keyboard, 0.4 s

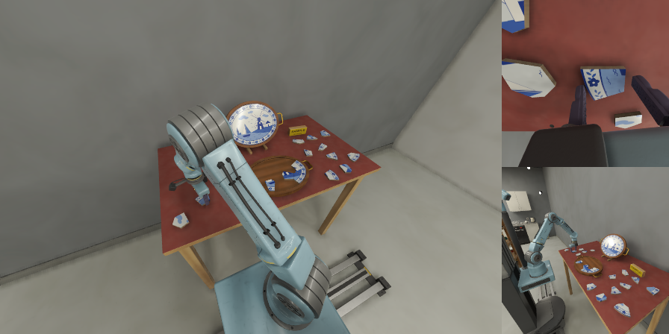R -227 601 459, 0 100 -1, 61 -1 -79, 62. Base. Camera 625, 0 69 72, 100 0 0

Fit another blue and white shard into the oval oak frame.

> f4 x12
